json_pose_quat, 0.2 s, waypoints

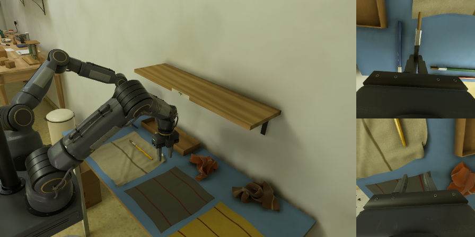R 537 -182 68, 0 0 -100, 99 -17 0, 43. L 584 266 52, 0 -1 -100, -100 0 0, 11. Base. Camera -74 -911 784, 60 64 -48, 75 -66 6
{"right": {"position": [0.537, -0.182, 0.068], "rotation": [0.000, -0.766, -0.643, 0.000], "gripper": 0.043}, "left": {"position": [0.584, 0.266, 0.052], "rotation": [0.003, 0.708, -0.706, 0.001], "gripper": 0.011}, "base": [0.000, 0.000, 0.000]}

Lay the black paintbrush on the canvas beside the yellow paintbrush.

{"right": {"position": [0.537, -0.183, 0.068]}, "left": {"position": [0.566, 0.228, 0.057], "gripper": 0.000}}
